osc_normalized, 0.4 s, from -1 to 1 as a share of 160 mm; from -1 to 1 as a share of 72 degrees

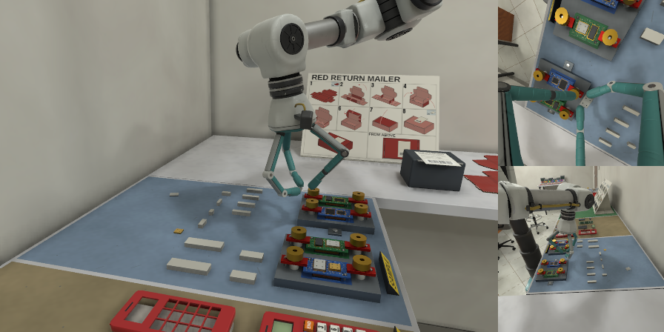R 331 -284 47, -21 -6 -98, 97 -11 -20, 23, tips 0 -16 165, 17 8 166, -17 8 167. Base. Camera 308 315 298, 21 -93 -30, -97 -22 2

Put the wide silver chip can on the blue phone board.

[-0.268, -0.064, -0.160, 0.001, 0.002, 0.050, 0.90, 0.000, 0.000, 0.000, 0.000, 0.000, 0.000, 0.000, 0.000, 0.000, 0.000, 0.000, 0.000]
